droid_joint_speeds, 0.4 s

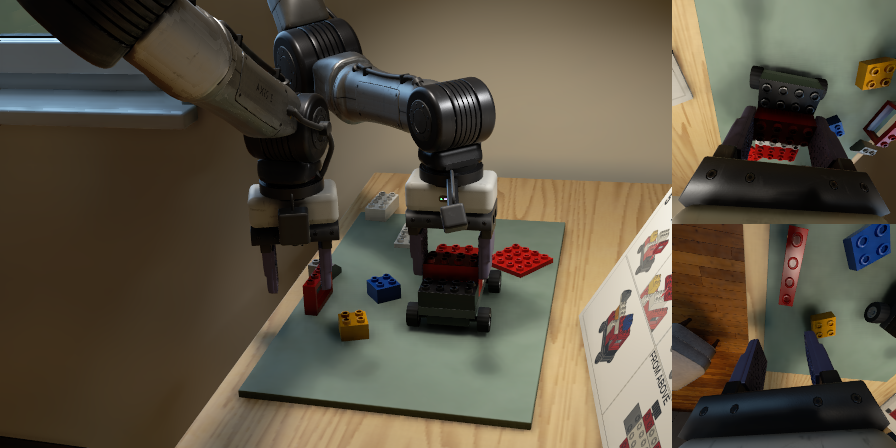R joints 71 32 -126 112 52 -57 -23, 335 -147 82, 0 0 -100, 86 50 0, 48. L joints 24 -11 -34 70 5 -95 -42, 479 -44 78, 0 0 -100, -98 -21 0, 63. Torso joints 496. Base. Camera 842 -959 537, -45 81 -38, 88 47 -6

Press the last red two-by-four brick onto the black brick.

[0.00, 0.00, 0.00, 0.00, 0.00, 0.00, -0.01, 0.49, 0.01, -0.01, 0.00, 0.05, 0.01, -0.06, 0.00, 0.19, 0.000, 0.000, 0.000, 0.000]
